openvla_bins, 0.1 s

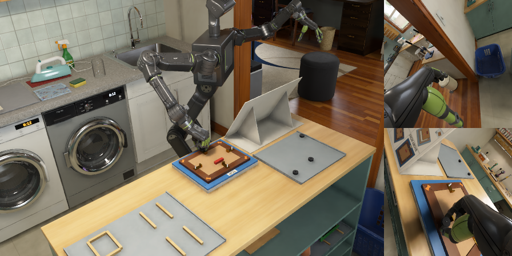R 47 97 1813, 5 86 51, 98 6 -21, 8, tips 15 31 124, 16 64 125, 7 44 65, -9 41 57, -21 40 52. L 702 -522 2260, 6 86 50, -94 -12 32, 96, tips 15 12 123, 21 -106 124, 4 -106 125, -13 -107 122, -28 -104 102. Base. Camera 1061, -6 -86 -50

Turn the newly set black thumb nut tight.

128 128 128 128 128 128 0 128 128 128 128 128 128 128 128 128 128 128 128 128 128 128 128 128 128 128 128 128 255 128 128 128 128 128 128 128 128 128 128 128 128 128 128 128 128 128 128
